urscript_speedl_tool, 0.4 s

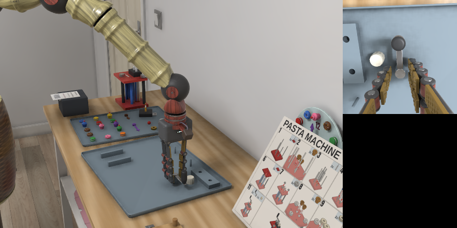R 3 705 1281, -1 100 2, -88 0 -47, 30. Base. Camera 745, 0 37 93, 100 1 0

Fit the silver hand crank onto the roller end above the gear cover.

speedl(in_tool([0.000, 0.002, 0.009, 0.00, 0.00, 0.00]), a=5)
rq_move(197)
set_base([0.000, 0.000, 0.000])
